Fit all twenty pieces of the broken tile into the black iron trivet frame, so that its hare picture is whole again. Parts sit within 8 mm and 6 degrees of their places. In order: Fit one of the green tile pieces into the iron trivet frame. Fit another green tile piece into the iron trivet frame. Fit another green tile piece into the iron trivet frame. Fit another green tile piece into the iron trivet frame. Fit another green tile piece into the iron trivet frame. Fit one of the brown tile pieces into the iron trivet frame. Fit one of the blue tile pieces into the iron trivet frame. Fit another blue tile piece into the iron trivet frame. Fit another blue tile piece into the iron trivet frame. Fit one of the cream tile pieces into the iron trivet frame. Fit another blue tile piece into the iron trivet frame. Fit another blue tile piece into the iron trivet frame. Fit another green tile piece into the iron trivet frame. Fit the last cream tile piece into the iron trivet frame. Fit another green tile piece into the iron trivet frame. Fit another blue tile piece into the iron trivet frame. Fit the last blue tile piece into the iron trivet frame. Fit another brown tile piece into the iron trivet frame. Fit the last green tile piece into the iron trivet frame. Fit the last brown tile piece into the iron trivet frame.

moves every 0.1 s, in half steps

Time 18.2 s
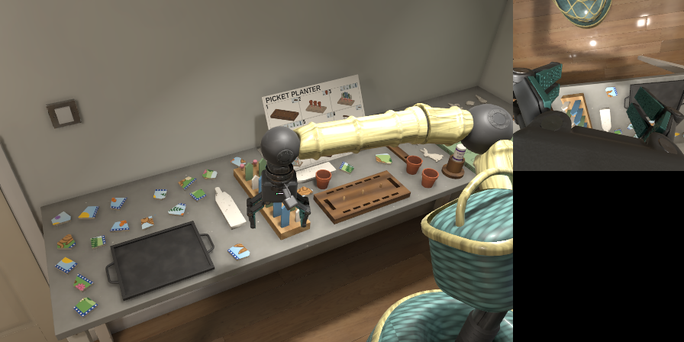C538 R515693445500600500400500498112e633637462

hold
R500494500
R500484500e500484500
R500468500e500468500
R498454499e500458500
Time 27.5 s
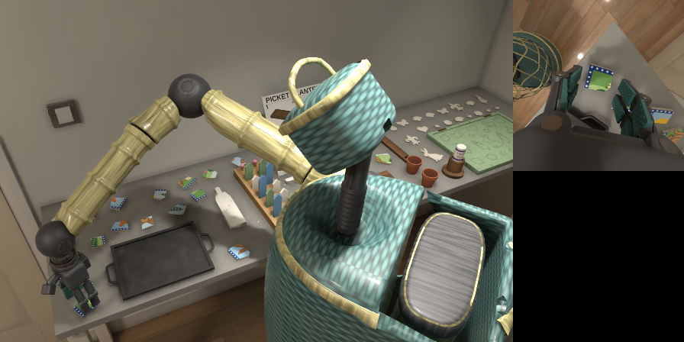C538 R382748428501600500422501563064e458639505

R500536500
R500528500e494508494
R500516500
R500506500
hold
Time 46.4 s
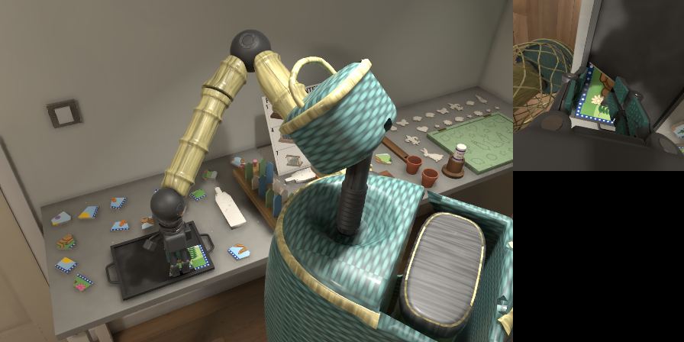C538 R443748457500600500461500592046e498623541

R503504501
R503506501
R502508499
R501508497
R503506498
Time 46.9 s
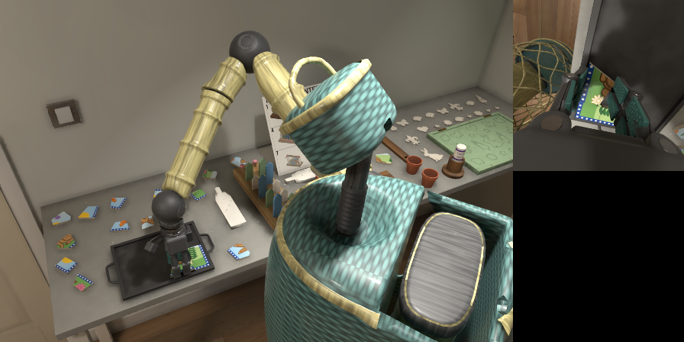C538 R444750457500600500461500592046e497624541

R505502497
hold
hold
R500500500502500499510
R500500500502500499508
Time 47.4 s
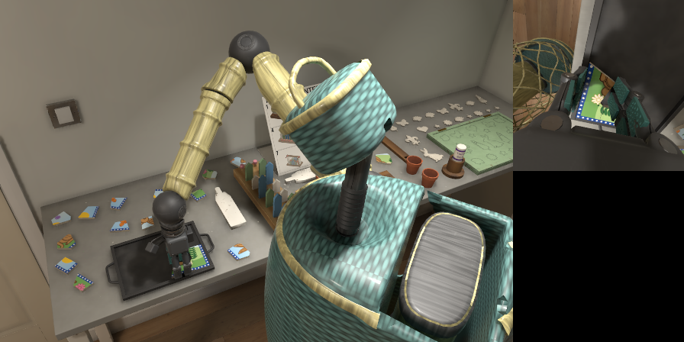C538 R444750457500600500461500592055e497624540

R501496502500500500511
R502484515
R503472536500498500505
R502470569500496500500
R503476597500494500505
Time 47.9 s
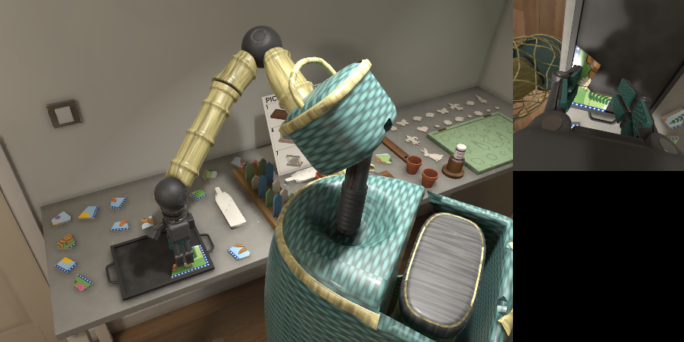C538 R445745465500600500459500591063e506622545

R504486610499492498500
R506494613502492499500
R505500612502492499500e586526549
R505500612502492499500
R504500615502494499500
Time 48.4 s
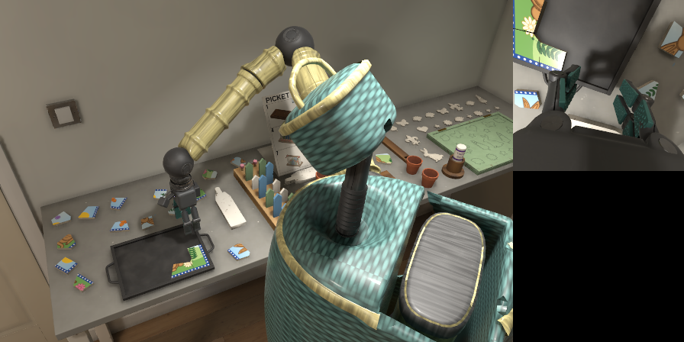C538 R446744499500600499452501588069e530628559

R503498613501494502500
R503500613503492501500
R503500613502492499500
R503500613502494499500
R505500609502494499500
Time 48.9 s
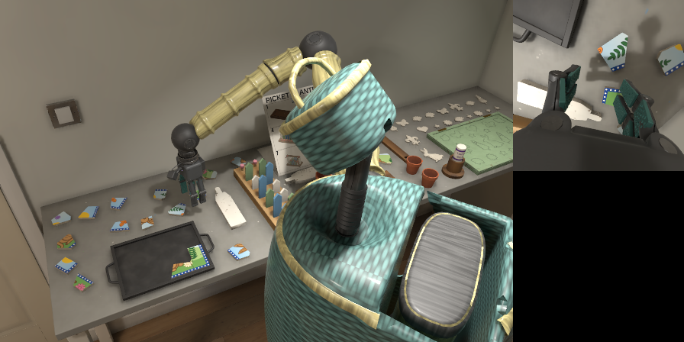C538 R448744530500600499447501585069e548634566

R503504585503494501500
R501508556503496501500
R499508526
R498502508
hold
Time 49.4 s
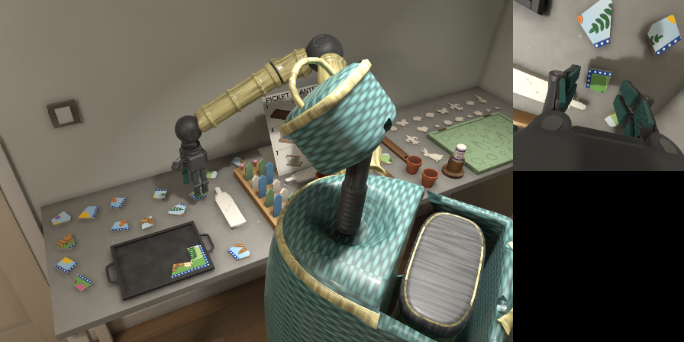C538 R448745541500600500444500583069e554638568

hold
hold
hold
R500516496500500500492
R497532495e489518505
R498540497
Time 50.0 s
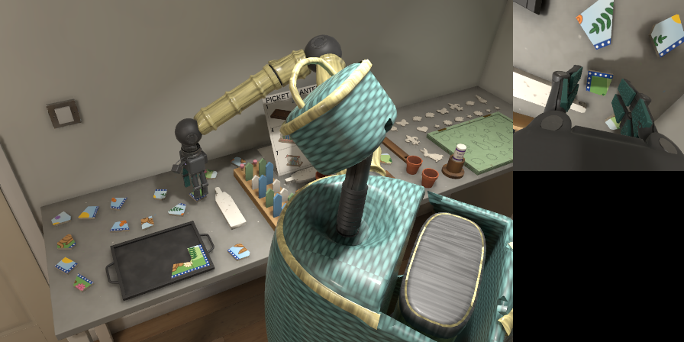C538 R448748540500600500444500583060e552639568

R499536498
R499526498
R501516497500498500500
hold
hold
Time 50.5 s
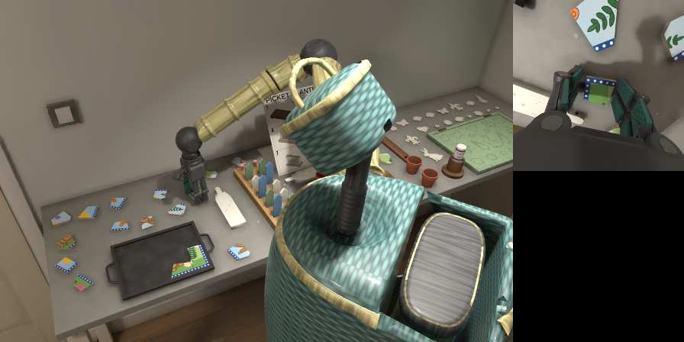C538 R448755540500600500444500583061e550642569

R500498500500500500479
hold
R499500498
hold
hold
hold
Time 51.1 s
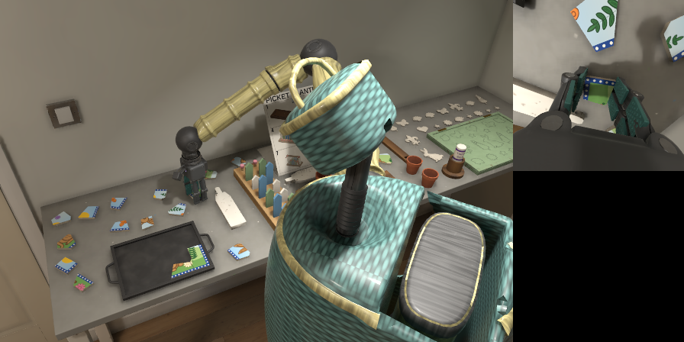C538 R448755540500600500444500583047e550642569

R498476492500502500490
R493454481
R482446450500504500500
R470456420500508500500
R461472402500510500500
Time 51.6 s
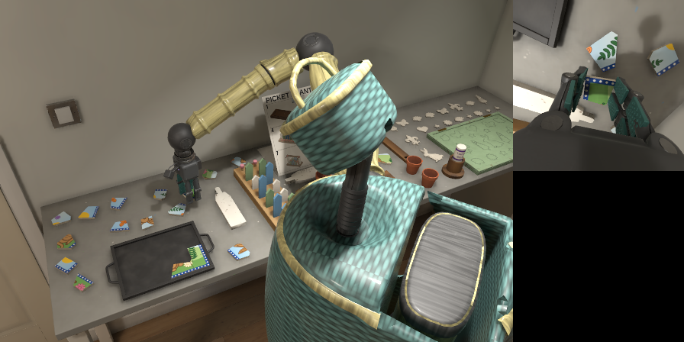C538 R444745530500600500447500585047e546635566

R460488396500508500500
R459498394500508500500
R459498394498510501500
R460500391498510501500
R459500391498510501500e412488460
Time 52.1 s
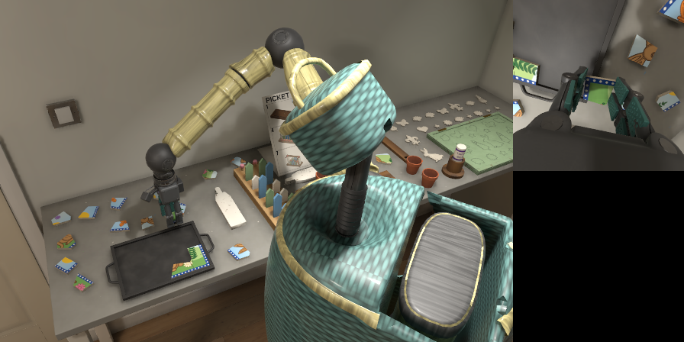C538 R432744499500600500455500590047e522628556

R461500393500510500500e412490455
R459498394498510501500
R459500394498508501500
R459500394498508501500
R459500394500510500500
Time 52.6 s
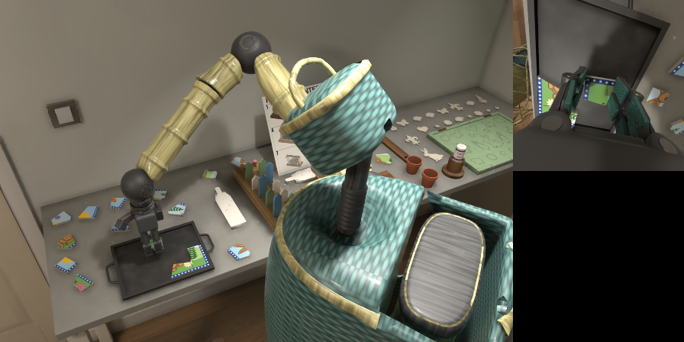C538 R421744470500600500464500593047e498625542

R459500394500510500500
R462506395498510501500
R462512399498510501500
R470518420
R480518444499504503500
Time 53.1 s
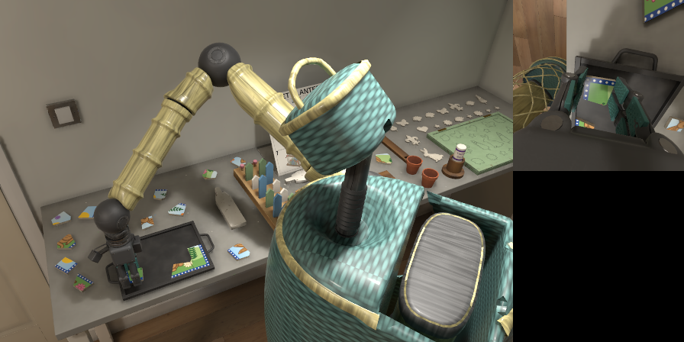C538 R411747445501600500471500596047e477625523

R491512473
hold
R500500500
hold
hold
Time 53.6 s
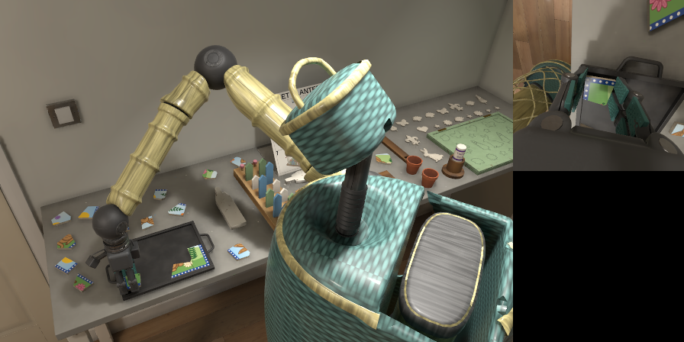C538 R410748442499600500472500596047e475626521

R500502500
R500504500
R500508500
R500510500
R499510498
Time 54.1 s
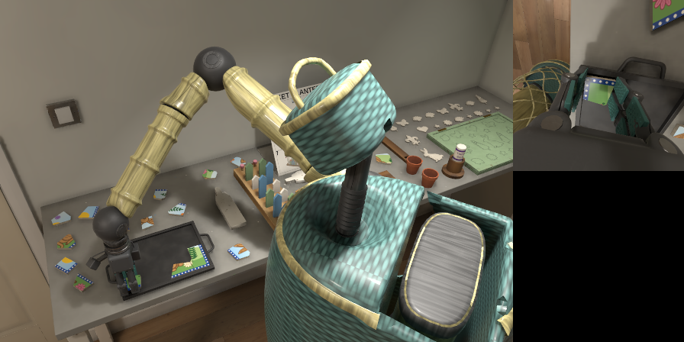C538 R410750442500600500472500596047e474627520

R498504497
R500500496
hold
hold
hold
R500500500501500497510
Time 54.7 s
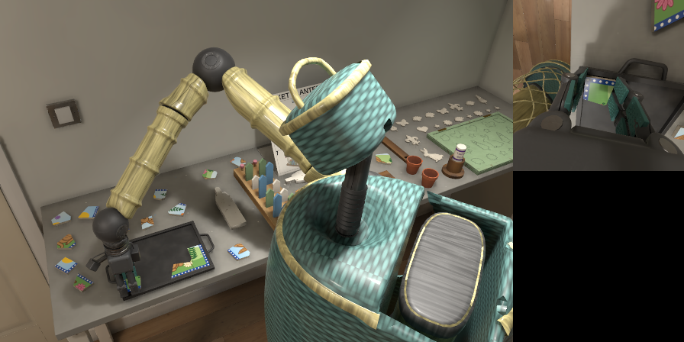C538 R410750442499600500472500596047e474627520

R497498499501498497514
R488488500500490500500
R479478504500478500504
R460474508500458500500
R442478509500438500505
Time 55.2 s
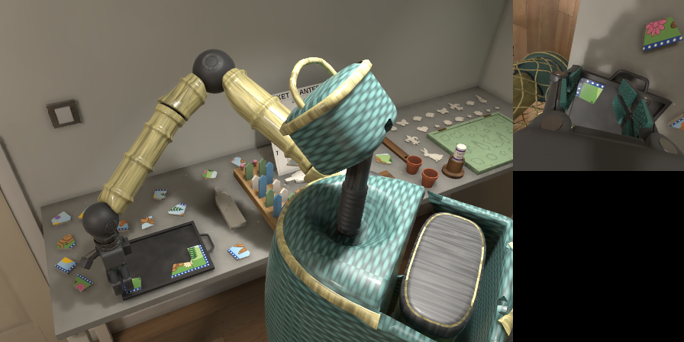C538 R403745443500600500450500586069e473629521

R434486510500430500500
R431490509500428500500
R432496511500428500500
R432498511498430501500
R432500511498430501500
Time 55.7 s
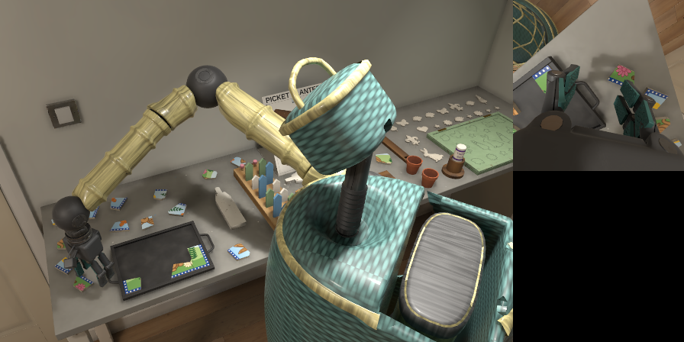C538 R385744446501600499407501537071e468640520

R436500511501432502500
R450506507501446502500
R467510504501464502500
R485508502501482502500
hold
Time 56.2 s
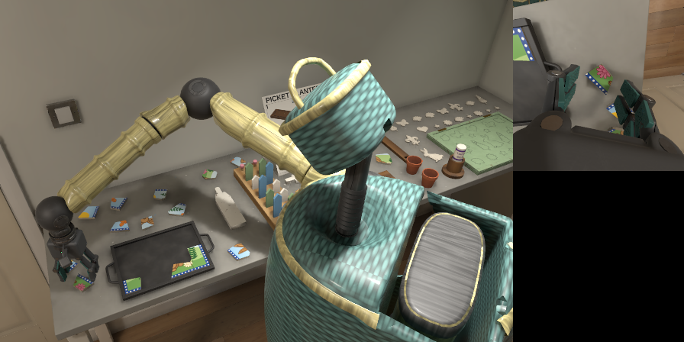C538 R375745448501600500400501501071e463647518

R500498500
hold
R500502500500500500492
R499516498
R497528499498502501500
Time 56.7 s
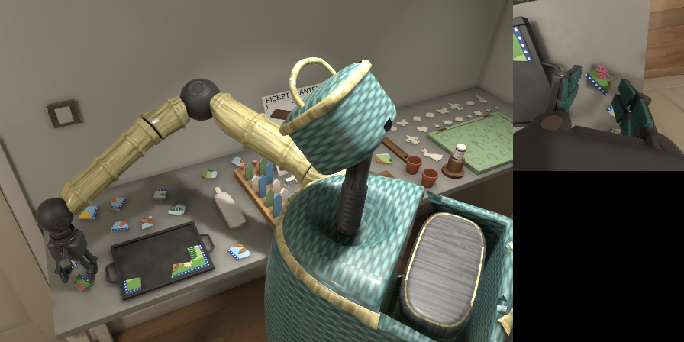C538 R375747448500600500400500501063e463648518

R497536499
R500536500500502500500
R502528499
R499516498
R499506498
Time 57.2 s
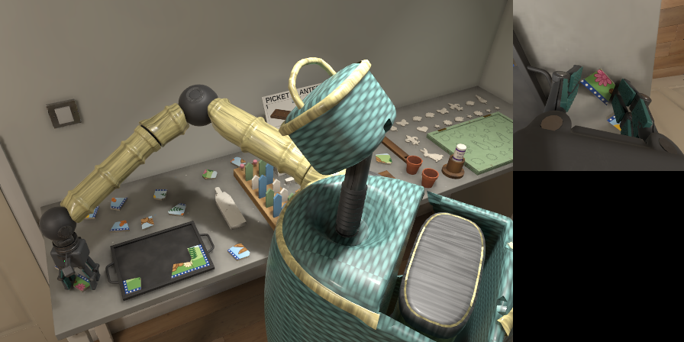C538 R375754448500600500400500502063e462653517

hold
R500500500500500500479
hold
hold
hold
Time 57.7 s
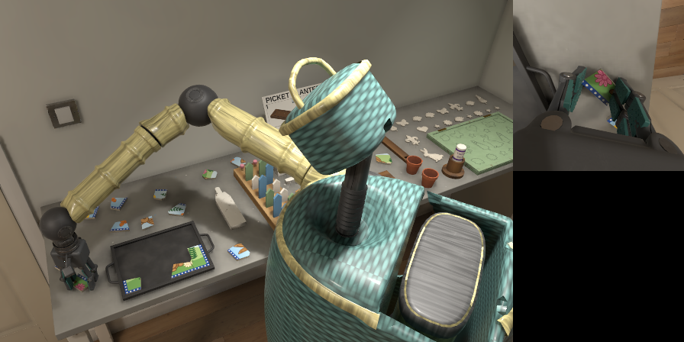C538 R375755448500600500400500502051e461653517

hold
hold
R506476499500506500500
R516452500500518500500
R537446499500546500500
R557460498500572500500
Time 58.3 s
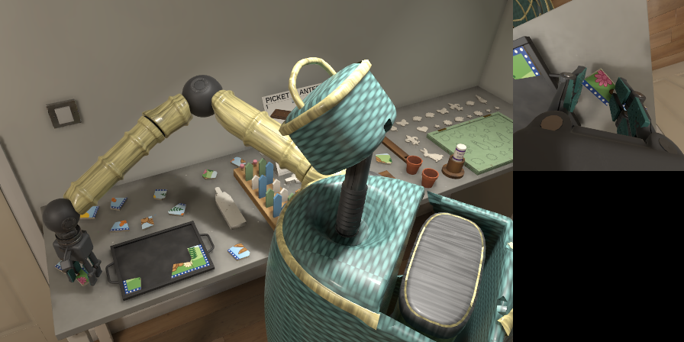C538 R380746448500600500404500527051e465646519

R566474500500582500500
R567486499499586498500
R570494500499588498500
R569498498499588498500
R569500498501588497500
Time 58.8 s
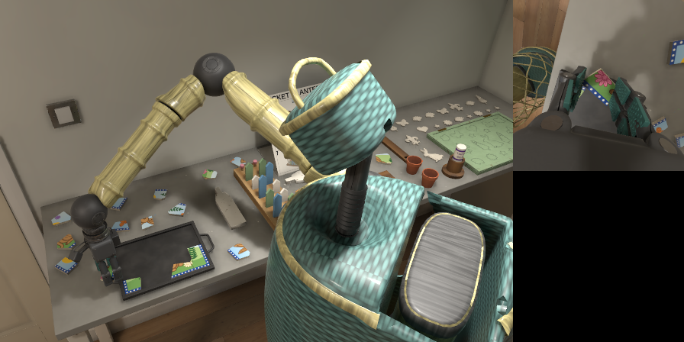C538 R397743447499600500446500584051e473632523

R569500498502588499500
R569500498500588500500
R570502500500588500500e526444489
R570508500499588498500e522444482
R566514497499584498500e515452479
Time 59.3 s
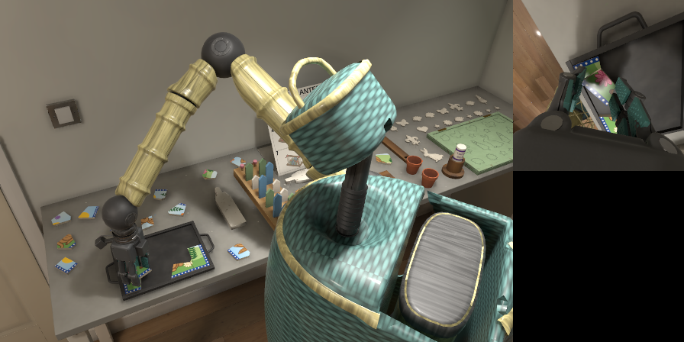C538 R417745447500600500533501594051e480617520

R553518498501568497500
R537518499502548499500
R518510499500526500500
R506502499
R502500499
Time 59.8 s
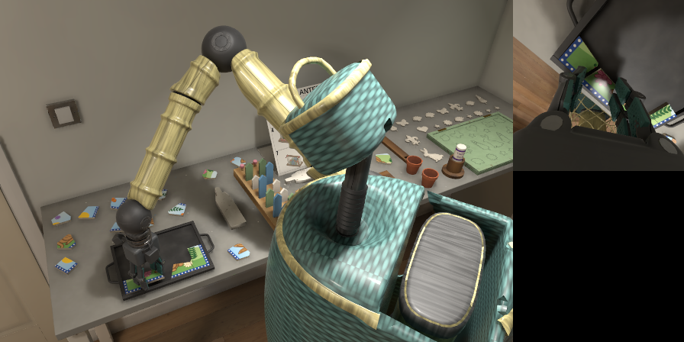C538 R424748447500600500560500580051e481611517

hold
hold
R499502498
R499506498
R499510498
R499510498
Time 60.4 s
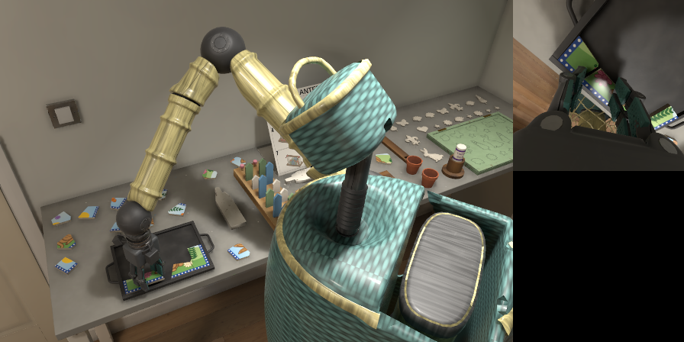C538 R424749446500600500560500580051e480612516

R501506497
R499502494
R499500494
R498500497
hold
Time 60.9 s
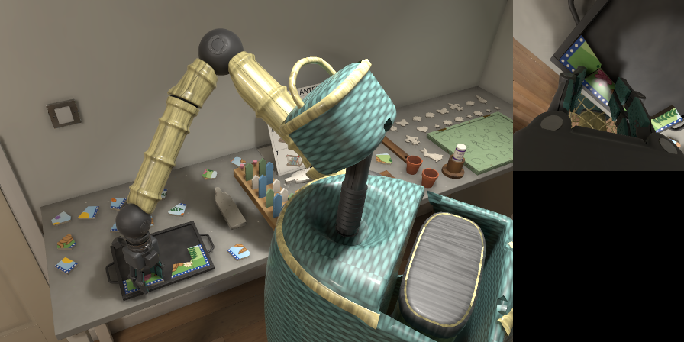C538 R424750445500600500560500580051e479613515

hold
R500498500500500500510
R500498500500500500508
hold
hold
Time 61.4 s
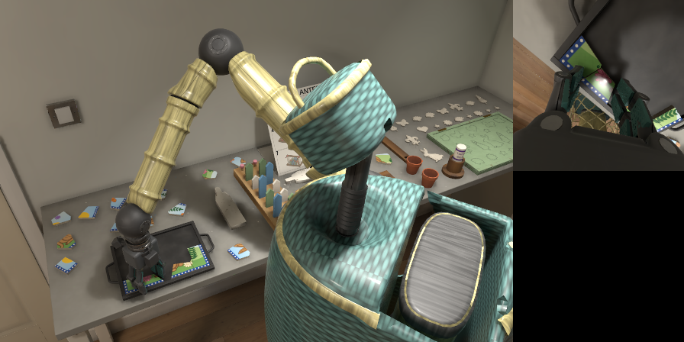C538 R424750445500600500560500580059e479613516

R500500500500500500505
R490492503500494500500
R477476512500484500511
R453470526500468500500
R425472543500450500516
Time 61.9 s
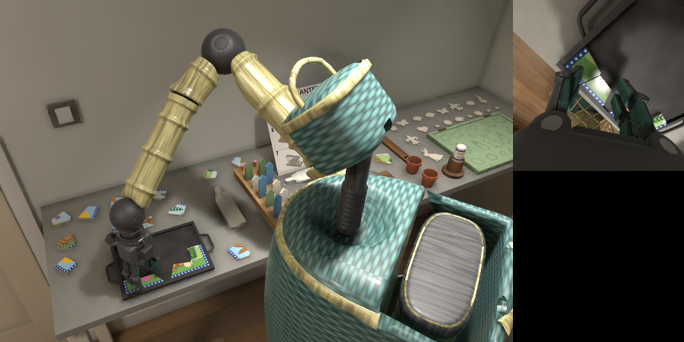C538 R418746448500600500549500587059e481614519

R407482552500440500500
R401494556500436500500
R401500553500434500500
R401500553501434502500
R399502554501434502500
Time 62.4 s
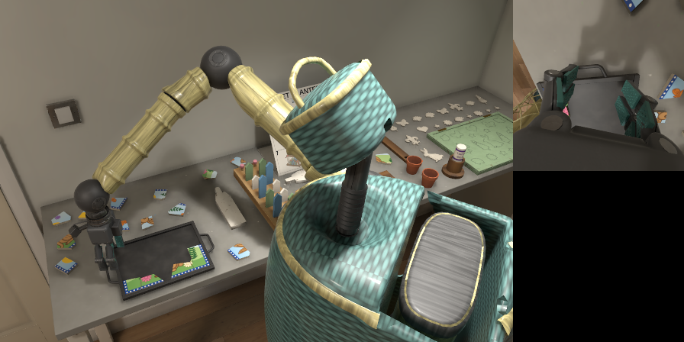C538 R392743463501600500491500600075e477630527

R400502554501434502500
R399502554501434502500
R400500554501432502500
R399500554501432502500
R399502554501434502500
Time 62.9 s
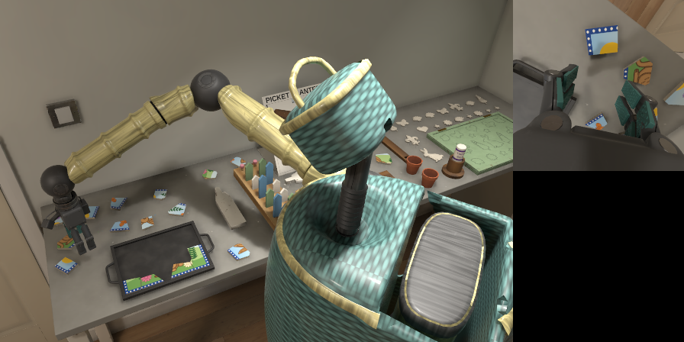C538 R366744478501600500434501576075e468647525

R415504545501444502500
R437510531501458502500
R464510517502476503500
hold
R497498499
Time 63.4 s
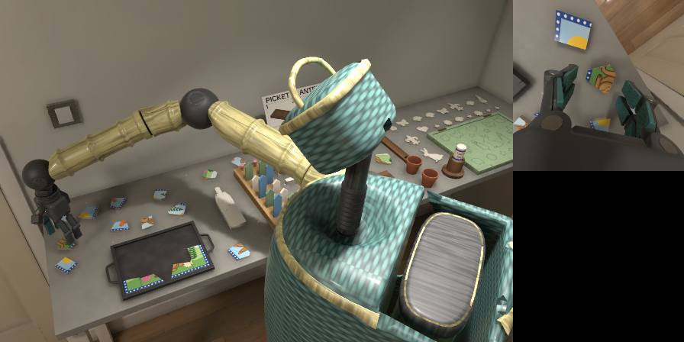C538 R351746486501600500414501551075e462656519

R499498498501500502500
hold
hold
hold
R500514500500502500492
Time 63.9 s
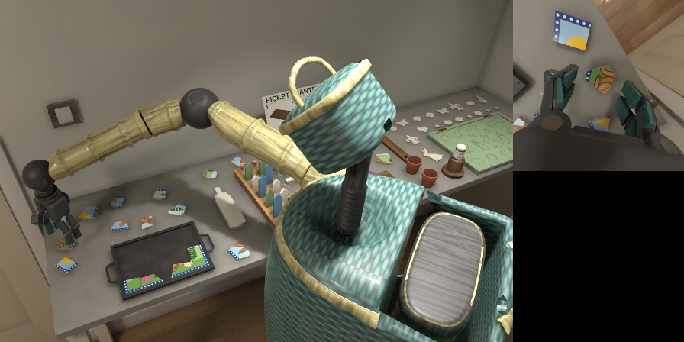C538 R351745486500600500414500550075e462656519

R498530501
R498538501
R497536499
R499526498
R502516499
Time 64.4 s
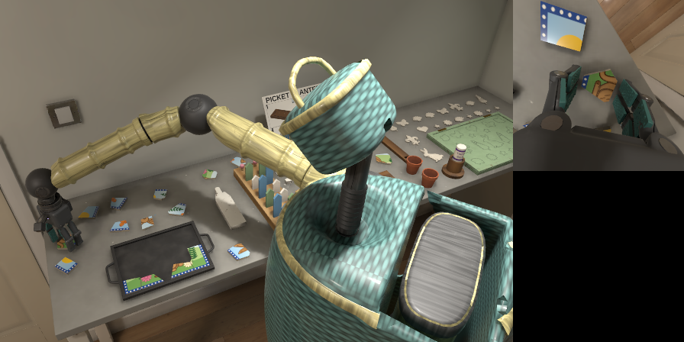C538 R351754486500600500414500551067e461661519

R502508499
hold
hold
R500500500500500500479
hold
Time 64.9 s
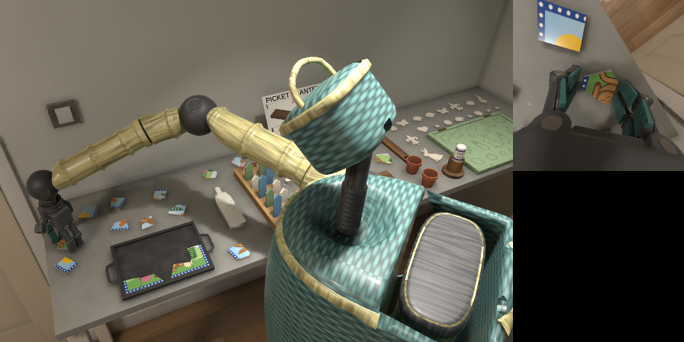C538 R351755486500600500414500551067e460662519

hold
hold
hold
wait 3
R505476497500502500500
R516454492500504500500
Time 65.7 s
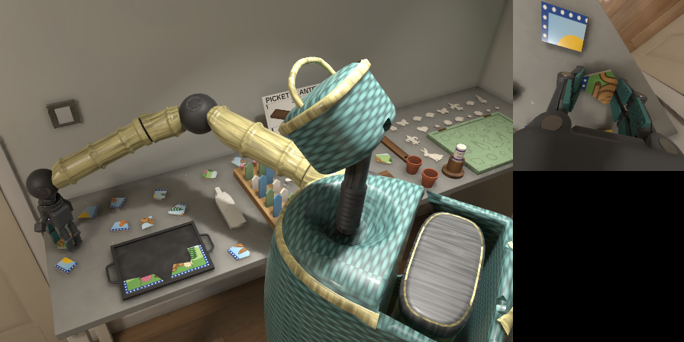C538 R352752486500600500415500552055e461660519

R545444482500510500500
R577454472500516500500
R594470466500520500500
R601486462499522498500
R602496459498522497500
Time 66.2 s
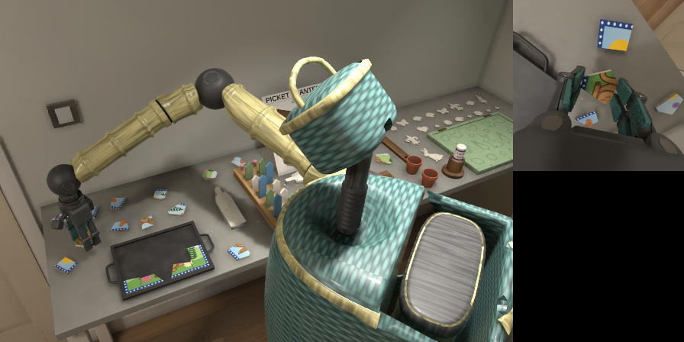C538 R374744477499600501424499565055e472646529

R602500459499522498500e545454529
R604500460499522498500
R604498460499522498500
R604500460499522498500
R604500460499522498500
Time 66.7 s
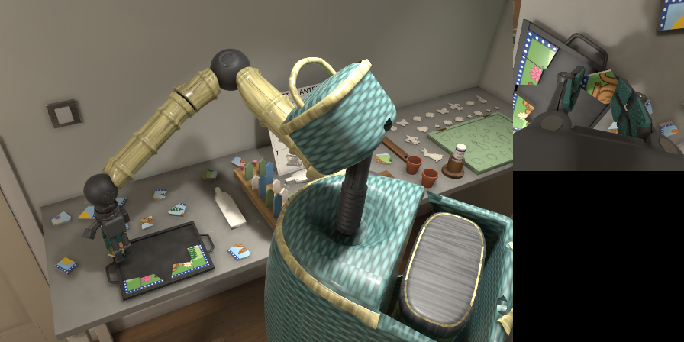C538 R399744468499600501438499578055e484634535

R604500460499522498500
R604500460499522498500
R602506459499522498500
R598514461499522498500
R580520470499518498500
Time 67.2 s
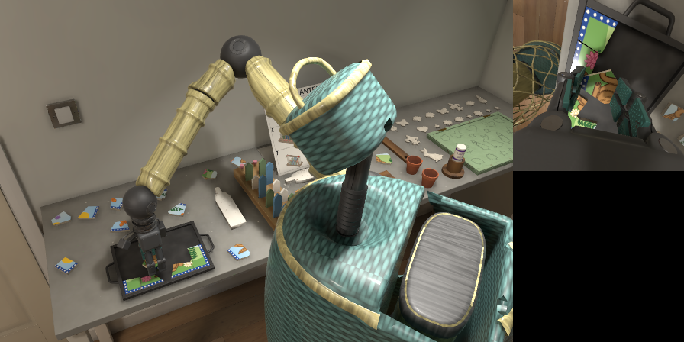C538 R428746456499600500456499590055e491626537

R555520478499512498500
R526514489
R509506495
hold
hold
hold
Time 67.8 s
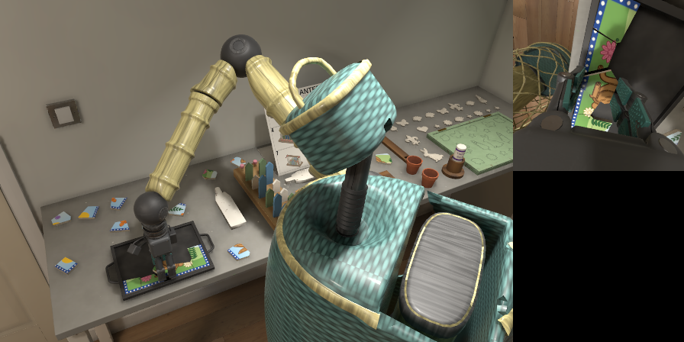C538 R434748454500600500460500592055e491625537

R498502501
R498504501
R500508500
R500510500
R501508497
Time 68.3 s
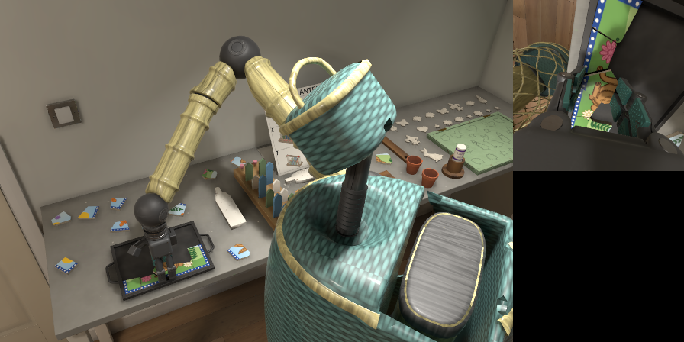C538 R433750454500600500460500591055e490626537

R503504493
R505500492
hold
hold
R499500498500500500510
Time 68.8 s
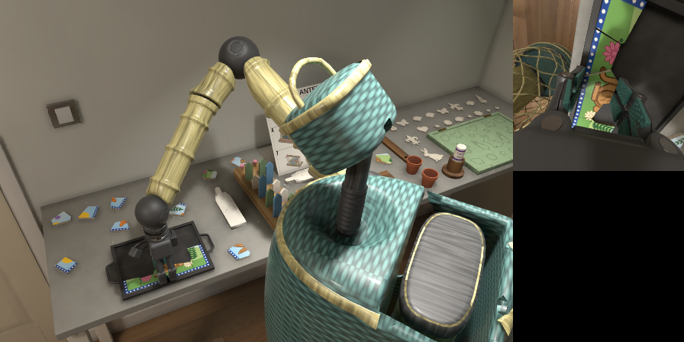C538 R434750453500600500460500591055e490626536

R499500498500500500508
R500498500500500500507
R494490509500498500500
R485476521500492500504
R469470545500484500500
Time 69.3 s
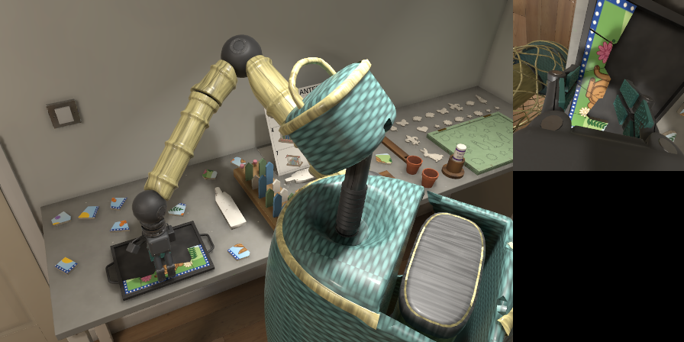C538 R432748455500600500457500590070e492625537

R450472572500476500503
R439482589500472500500
R433494594500470500500
R433500594500468500500
R434500592501468502500
